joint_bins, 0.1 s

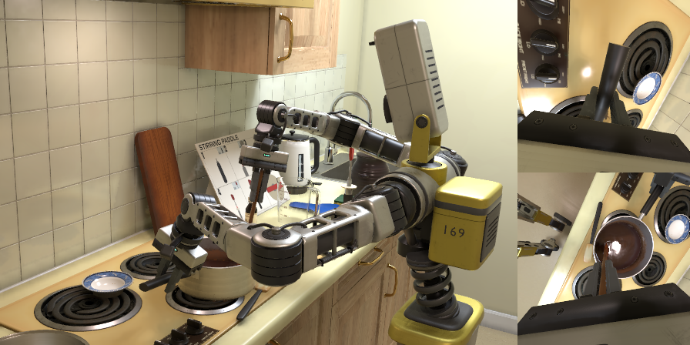R joints 104 -4 -79 75 -78 90 -54, 402 139 242, 3 23 -97, 70 69 18, 9. L joints 67 80 -68 109 -108 71 122, 465 402 93, 41 4 -91, 91 2 42, 23. Torso joints 466. Base. Camera -375 1341 673, 52 -81 -25, -83 -55 4

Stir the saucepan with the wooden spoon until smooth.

127 122 128 121 126 123 126 0 128 128 128 128 128 128 128 40 128 128 128 128
